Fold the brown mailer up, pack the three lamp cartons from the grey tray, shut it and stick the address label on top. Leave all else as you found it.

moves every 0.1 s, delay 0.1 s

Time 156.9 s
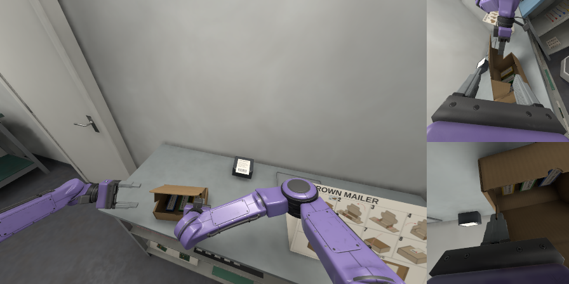C537 R488651342506563577401498510002e565597315 L427628337597522507487579440070e372578258

hold
hold
hold
hold
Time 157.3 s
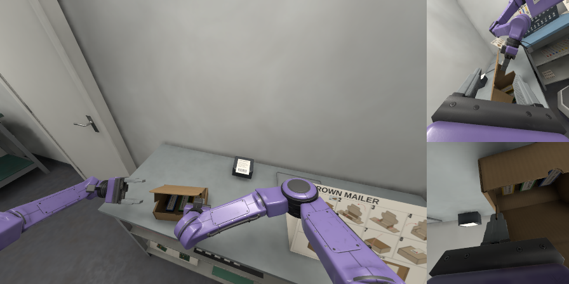C537 R488651341506563577400498510002e565597315 L430627339600500493495570429070e379584271

L511499502499501500492
L522498504498502500485
L532497503
L535498500
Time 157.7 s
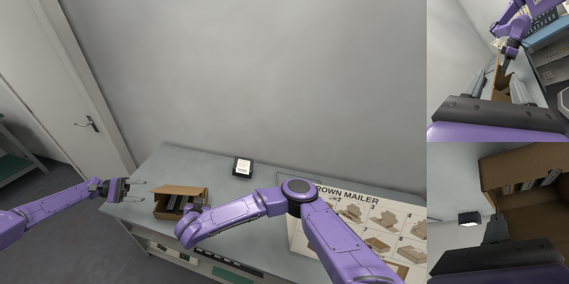C537 R488651342506563577401498510002e565597315 L432627340600500492495569428055e379584272

L526499499
hold
hold
L501500500500500500475
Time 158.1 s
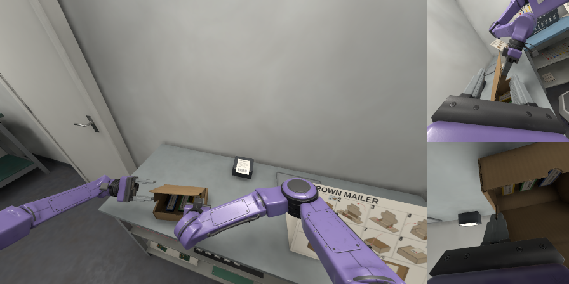C537 R488651342506563577400498510002e565597315 L441626340600500491494568427055e380583273

hold
hold
hold
L501500499500500500470
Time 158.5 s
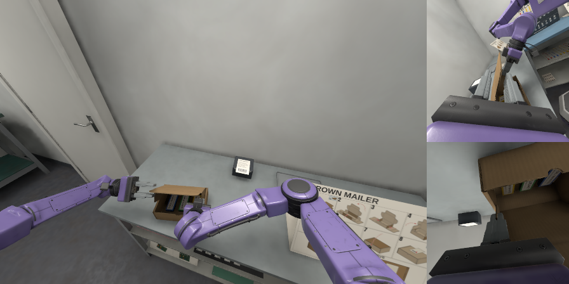C537 R488651342506563577400498510002e565597315 L442626340600500491494568427030e380583274

hold
L500500500
hold
hold
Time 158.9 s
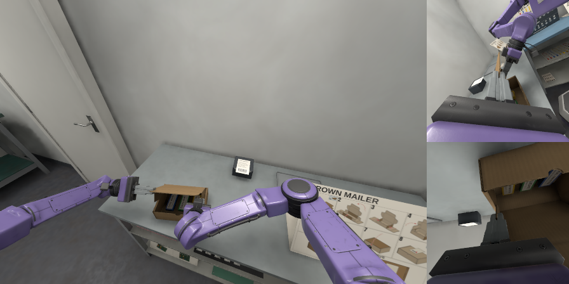C537 R488651342506563577401498510002e565597315 L442626340600500491493568427002e380583273

hold
hold
hold
L501499500
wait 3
R500500500501501500518
R500499499502501500500
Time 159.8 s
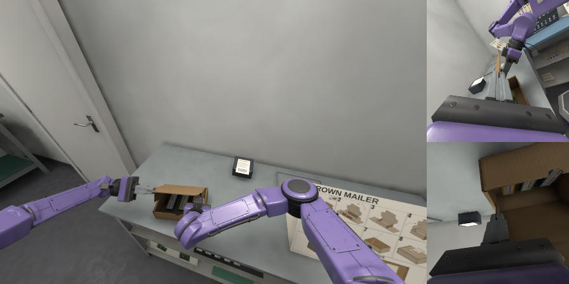C537 R488651342506563577401498510002e565597315 L442626340600500491493568427002e380582274

R500494493502500499500
R500488486501499498500
R500481477500497497500e498497501
R503478474499493495505e504495501
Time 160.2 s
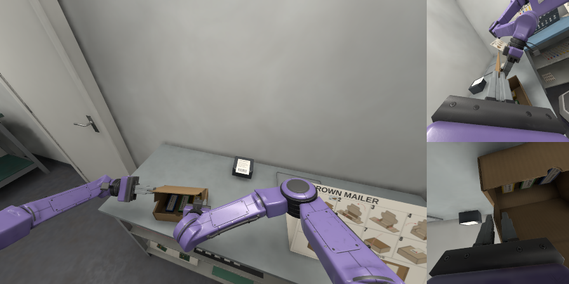C537 R488649340507562578401498510020e564597315 L442626340600500491494568427002e380582273

R516479485495482494500e537486500 L500501499501500500500
R532482500490469493504e573476492 L500501498502500500500
R542485514487459492500 L501502497
R542487522487453491506 L502503497502500500500
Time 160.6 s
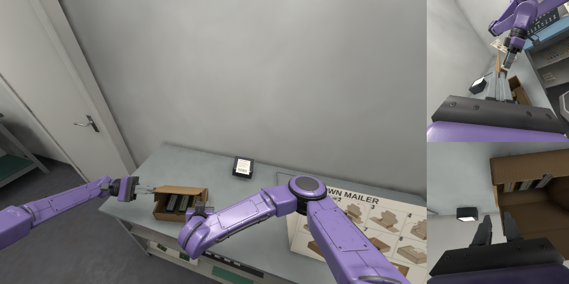C537 R492643335498566576400504494029e574593315 L442626340600500491494569428002e381583274

R530489531492451488500 L501503497502500500500
R516492540497451484506e551477475 L499503497503500499500
R502496550502453481500e520483489 L498504497
R492500557505454479505e500487501 L498504497503500499500
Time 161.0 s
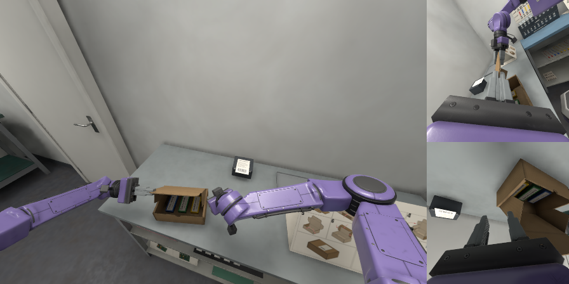C537 R502640343473576559417513445041e599583307 L441627339600500491494571430002e379583273

R485503562507455478500e483490511 L499504497
R480507563507456478504e470494517 L499504497502500500500
R472512560506461481500e457500521 L499504497502500500500
R464518555503467485500e445506523 L499504497502500500500
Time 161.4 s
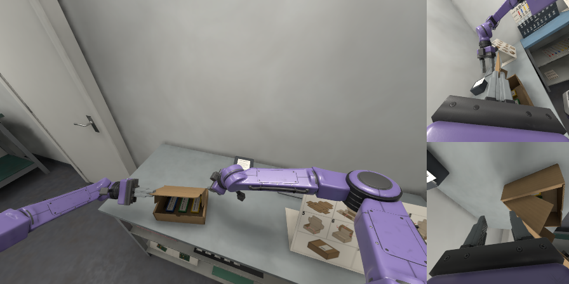C537 R499641361464580548459532415050e596580309 L442628338600500492494573432002e379583272

R454526544498477491500e435515522 L499504497503500500500
R447531535494487495500e430522516 L499504497
R443536526492494499500 L499504498502500500500
R443540522491498500500 L499504498502500500500
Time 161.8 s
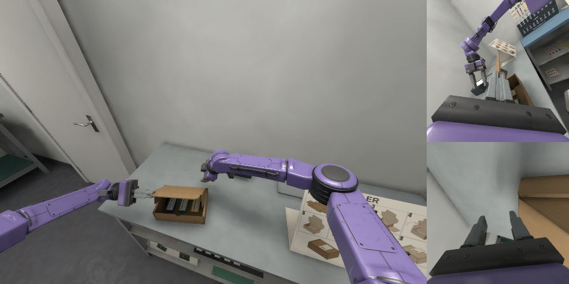C537 R486648377462585536491536407050e578583316 L442628337600500492495575434002e379583271

R447547517493500501500 L499505497503500500500
R454550514 L499505498505500500500
R468539509498500501500 L499509497516500499500
R483523505 L499513497528500498500
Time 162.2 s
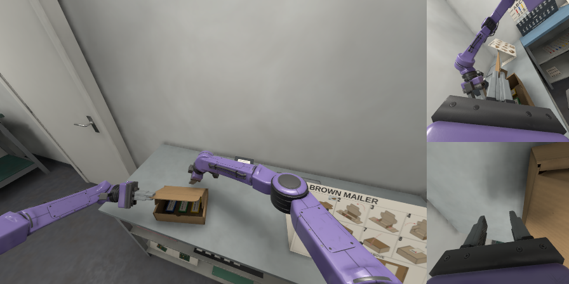C537 R469662383462588528492527404050e552593315 L442630336600500492495577437002e379584271

R494509502 L499516496538500497500
L500517496543500496500
L501517496546500496500e500516497
L500518497547500496500
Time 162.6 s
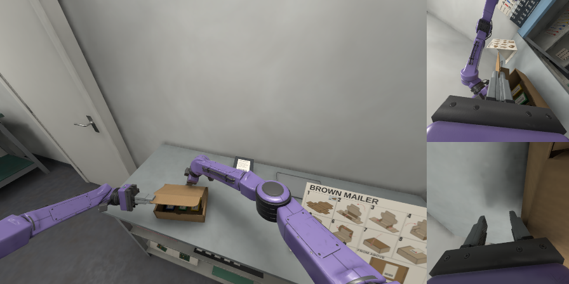C537 R464668384461588527493527404050e544597313 L441635335600500491497594467002e379587271

L500517499547500496500
R499500500 L500517501546500495500
L501516504546500495500
L501516506546499496500
